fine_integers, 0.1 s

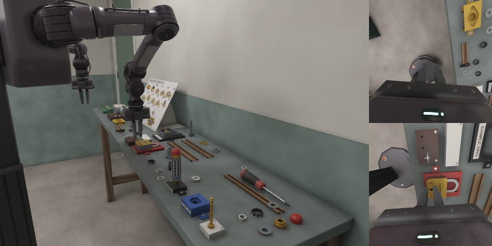R 394 -97 73, 0 0 -100, 95 -32 0, 14. L 381 362 171, 0 0 -100, 77 -64 0, 18. Base. Camera -245 -999 411, 70 67 -26, 69 -72 -1
39390,-9687,7292,25507,18320,67,1408,38059,36208,17067,28455,13279,41,1833,0,0,0

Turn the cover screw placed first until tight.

39496,-9398,7238,21148,23231,48,1407,38067,36209,17100,28458,13285,64,1833,-2,-3,-4
